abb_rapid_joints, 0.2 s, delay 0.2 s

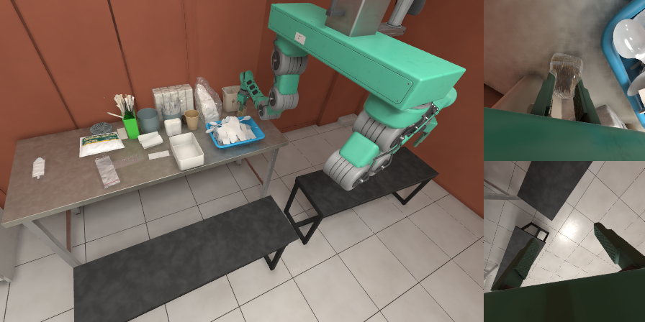R joints -8 -27 92 56 116 157 -105, 444 -159 348, 7 7 -100, 73 -68 0, 104. L joints 80 -10 35 68 34 -109 78, 79 699 59, 0 7 -100, -84 -55 -4, 30. Torso joints 343. Base. Camera -650 -526 988, 38 59 -71, 89 -46 9
T_ROB_R: MoveAbsJ [-8.1,-27.2,92.5,55.6,115.6,157.4,-105.3], vmax, fine, tool0;
T_ROB_R: g_MoveTo 104.0;
T_ROB_L: MoveAbsJ [79.9,-9.9,35.4,67.8,34.0,-108.7,78.2], vmax, fine, tool0;
T_ROB_L: g_MoveTo 29.5;
Set_torso [343.5];
Set_base [0.0,0.0,0.0];

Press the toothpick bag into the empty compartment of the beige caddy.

T_ROB_L: MoveAbsJ [79.9,-11.1,38.1,69.3,36.2,-112.9,80.3], vmax, fine, tool0;
T_ROB_L: g_MoveTo 28.2;
